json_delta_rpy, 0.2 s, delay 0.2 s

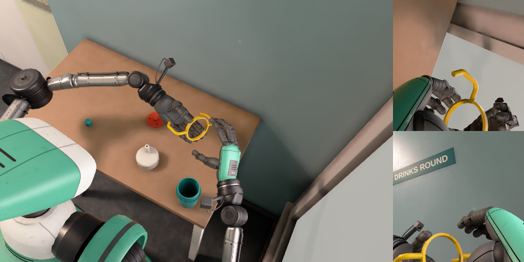R 466 -242 1066, 41 86 -30, 73 -12 67, 91, tips 15 -6 124, 21 100 125, 4 100 125, -12 101 122, -28 100 105. L 491 -199 1055, -41 -86 30, -26 43 87, 71, tips 15 -3 124, 21 -89 125, 4 -90 125, -12 -84 122, -27 -86 109. Base. Camera 39 -400 1856, 47 20 -86, 48 -88 5

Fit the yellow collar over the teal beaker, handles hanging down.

{"right": {"position": {"x": 4.8, "y": 11.4, "z": -2.2}, "rotation": {"roll": -0.2, "pitch": 0.0, "yaw": 0.1}}, "left": {"grip": 0.59}}
